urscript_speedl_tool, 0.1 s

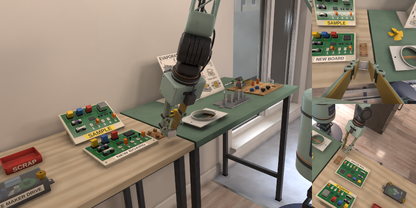R 20 382 865, -24 88 41, 86 0 50, 36. Base. Camera 446, -3 31 95, 100 8 0

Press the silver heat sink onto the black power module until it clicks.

speedl(in_tool([0.158, -0.103, -0.017, 0.05, -0.06, -0.21]), a=5)
rq_move(216)
set_base([0.000, 0.000, 0.00])
